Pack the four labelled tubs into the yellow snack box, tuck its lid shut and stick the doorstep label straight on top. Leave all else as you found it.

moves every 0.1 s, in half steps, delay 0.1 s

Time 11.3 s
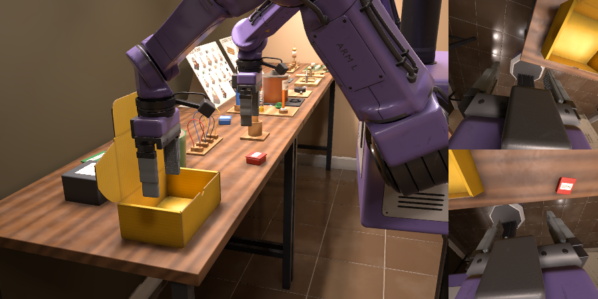C519 R514579542500600500524500597094e567479496 L468579439500600500525500597094e519488383

hold
R500496500 L500496500
R500484500e500484500 L500484500e500484500
R500468500e500466500 L500468500e500466500
R500450500e500452500 L500450500e500452500
R502438499e506446498 L500438500e504446499
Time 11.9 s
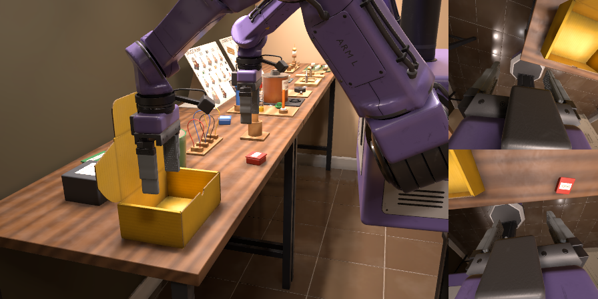C519 R513575542500600500524500597094e568475496 L468576439500600500525500597094e519483383

R502436499e506446498 L500436500e504446499
R500442500e504446499 L500442500e502446499
R500446500e500448500 L502446499e502446499
R500450500e498448501 L500450500e500448500
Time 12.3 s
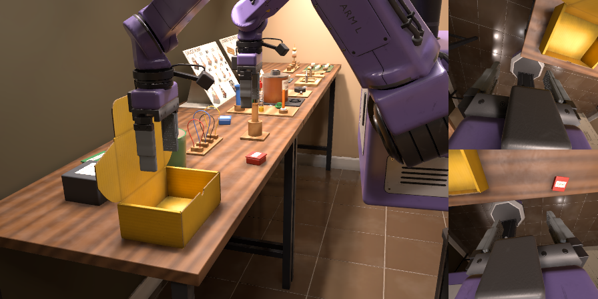C519 R514565542500600500524500597094e568466495 L468565439500600500525500597094e519474382

R500448500e500448500 L500448500e500448500
R500448500e500448500 L500448500e500448500
R500450500e498448501 L500448500e500448500
R500458500e494450502 L500458500e496450501
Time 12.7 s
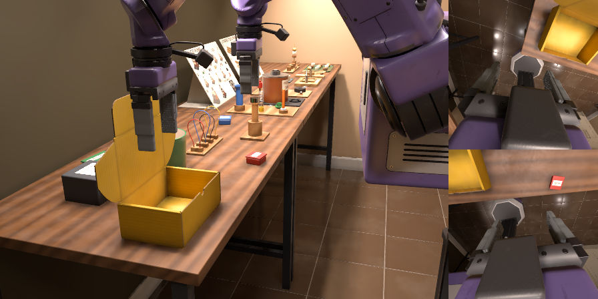C519 R514556542500600500524500597094e568457495 L468556439500600500525500597094e520465382

R500472500e493460503 L500472500e494460502
hold
hold
hold
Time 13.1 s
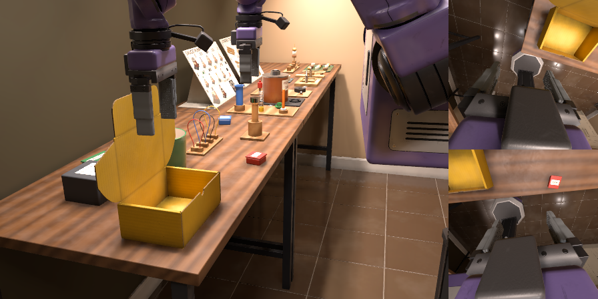C519 R514551542500600500524500597094e567451496 L468552439500600500525500597094e519460383

hold
hold
R503510507501502502500
R504524520501504504491
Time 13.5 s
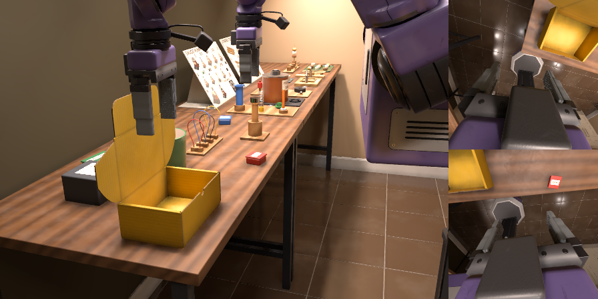C519 R514551542500600500524500597094e567452496 L468552439500600500525500597094e519460383

R507552540503508507500
R508572559504512511488
R512592573505516513500
R515600580506518515493
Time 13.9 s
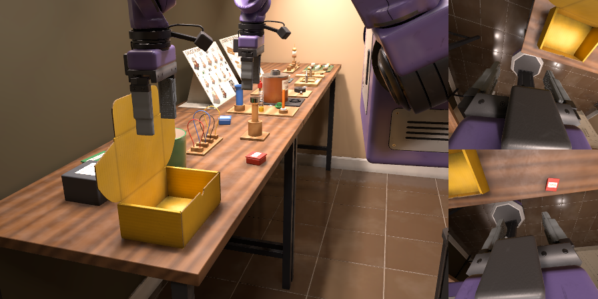C519 R514559548496600501528500596078e564452501 L468551438500600500525500597094e519460383

R515604582508518516500
R515604582508518516495
R515604582508518516500
R515602582508518516500
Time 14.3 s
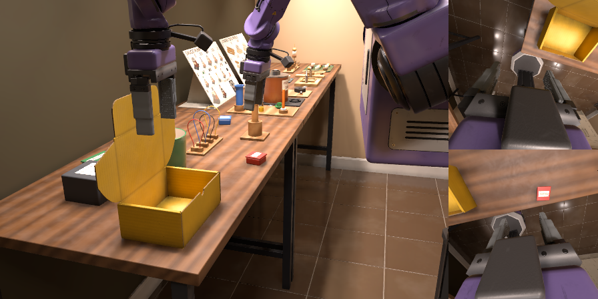C519 R517576561488599505538500592066e557456518 L468552439500600500525500597094e519460383

R515600580508518516500
R513594577508516514500
R511574560504512511500
R508550542503510507500
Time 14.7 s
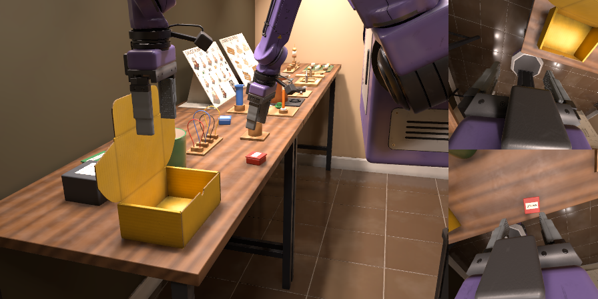C519 R519594575480597511547500588066e556465541 L468551439500600500525500597094e519460383

R504526522502506506500
R501510508
hold
hold
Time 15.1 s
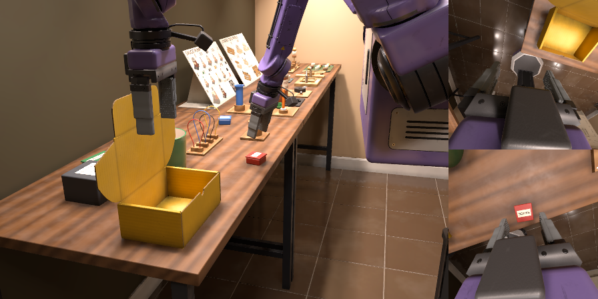C519 R520600581477596513551500586066e558471550 L468551439500600500525500597094e519460383

hold
hold
Re490500491
hold
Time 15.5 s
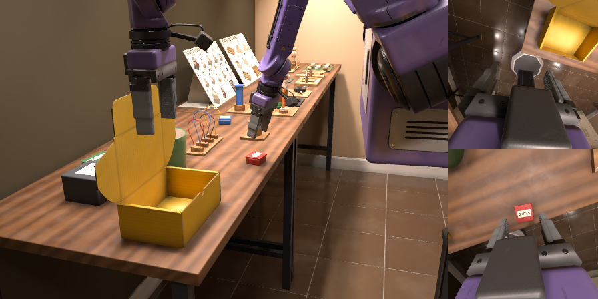C519 R520600581477596513551500586066e558471550 L468551439500600500525500597094e519460383

Re480500482
hold
Re470500473
Re463502465
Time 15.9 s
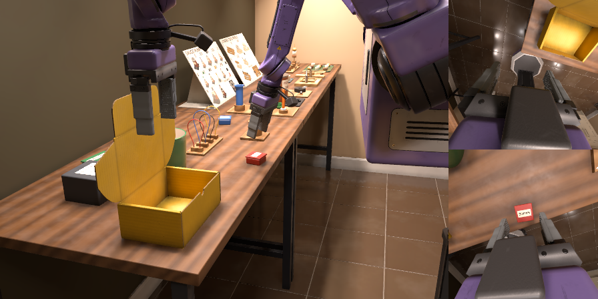C519 R520600580477596513551500586066e555471548 L468551439500600500525500597094e519460383

Re449506452
Re437512439
Re426522426
Re419534414
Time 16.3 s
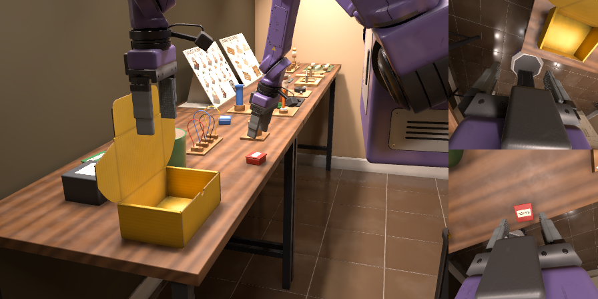C519 R520600581477596513551500586066e547472540 L468551439500600500525500597094e519460383

R500500500e418546408
Re421558404
Re428570406
Re440572414
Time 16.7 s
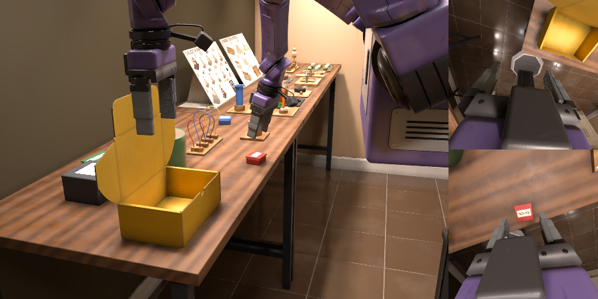C519 R520600581477596513551500586066e530482521 L468551439500600500525500597094e519460383

hold
hold
hold
hold
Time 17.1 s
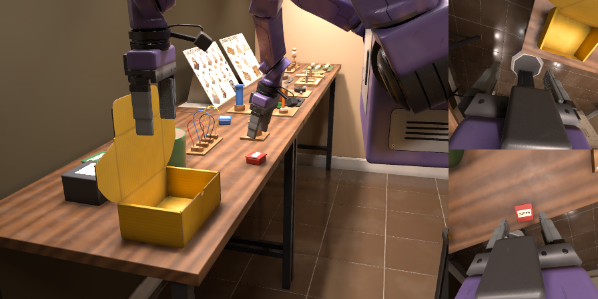C519 R520600580477596514551500586066e526488515 L468552439500600500525500597094e519460383

R500516500e492518501
R498534501e488528507
R498560501
R498578501
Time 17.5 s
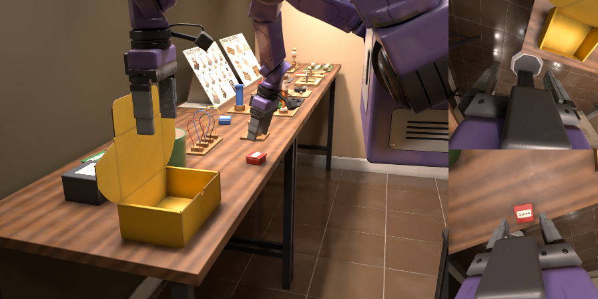C519 R520605581477596514551500586066e524492516 L468551439500600500525500597094e519460383

R501586502
R501580502500498500497
R502560499
R501538497502500499497
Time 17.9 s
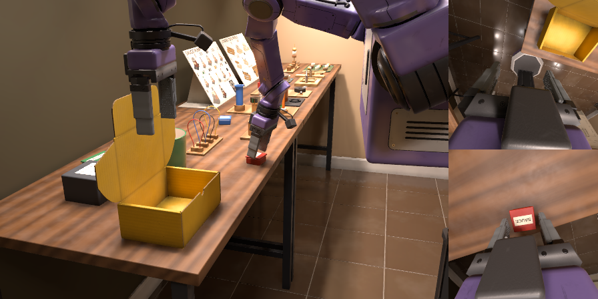C519 R520618581477596513550501586063e522499521 L468551439500600500525500597094e519460383

R499518498
R499508498500500500497
R500502500
R500500500500500500497
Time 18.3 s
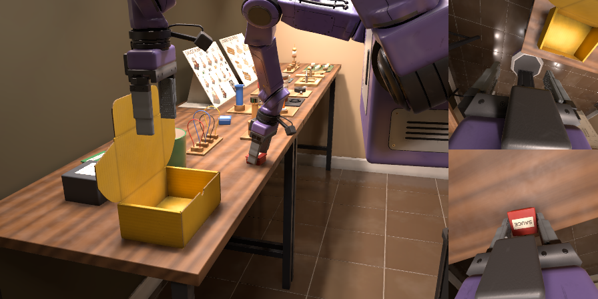C519 R520622581477596513550500586056e521503522 L468551439500600500525500597094e519460383

hold
R500498500500500500497
hold
R500500500500500500497
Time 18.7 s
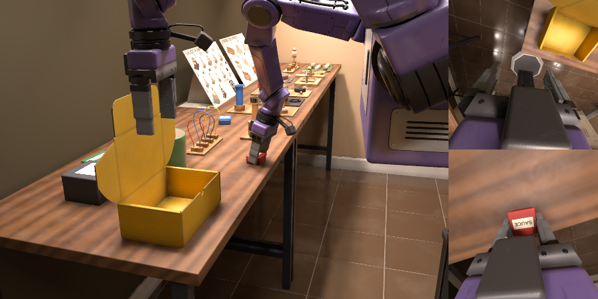C519 R520622581477596514551500586051e521503522 L468551439500600500525500597094e519460383

R500500500
R500500500500500500497
hold
R500500500500500500497
Re510482524
Re526458554
Re542442580
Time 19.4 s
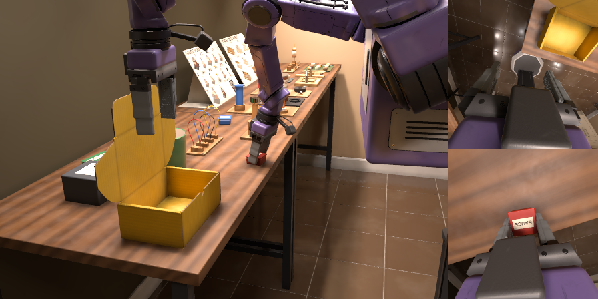C519 R520622581477596514550500586050e522503523 L468551439500600500525500597094e519460383

Re553442591
Re560450590
R500498500e566458590
Re570466584
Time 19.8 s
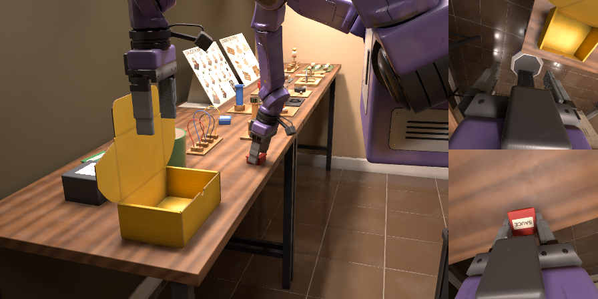C519 R520622581477596514551500586050e530493537 L468551439500600500525500597094e519460383

R500494500e566474573
R499484498500500500497e553474548
R499468496
R498444494
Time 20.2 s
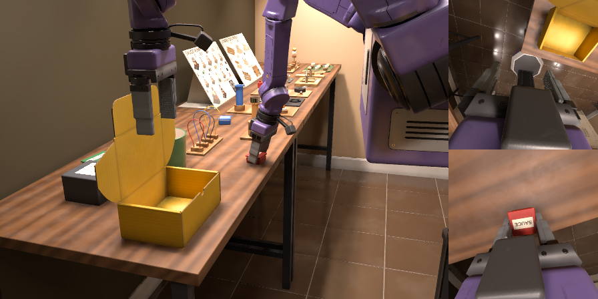C519 R520621581477596514551500586050e541488550 L468551439500600500525500597094e519460383

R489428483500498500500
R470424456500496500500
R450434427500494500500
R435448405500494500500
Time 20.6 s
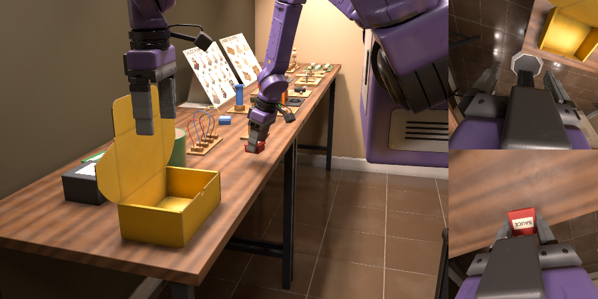C519 R518610578477596513550500587050e552478553 L468551439500600500525500597094e519460383

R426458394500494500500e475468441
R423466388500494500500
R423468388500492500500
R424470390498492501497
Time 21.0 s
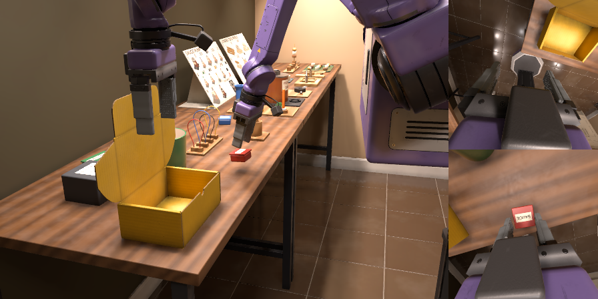C519 R506602561477596513547499588047e550472544 L468551439500600500525500597094e519460383

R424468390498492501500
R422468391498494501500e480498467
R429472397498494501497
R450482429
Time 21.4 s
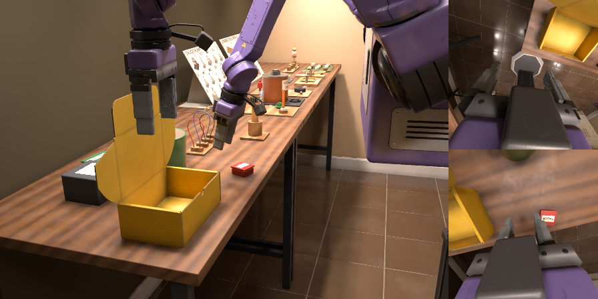C519 R492596542476596512543500590044e547471538 L468551439500600500525500597094e519460383

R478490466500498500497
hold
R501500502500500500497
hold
